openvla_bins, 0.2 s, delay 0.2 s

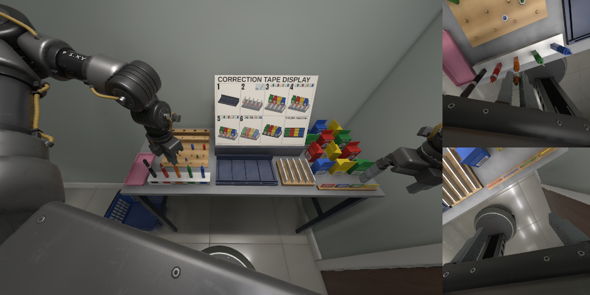R 478 103 422, 0 65 76, 96 21 -18, 110. L -180 46 541, 0 65 76, 83 43 -37, 13. Camera 598, 0 -65 -76

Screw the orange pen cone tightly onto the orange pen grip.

128 128 128 128 128 128 255 128 133 134 128 128 128 0
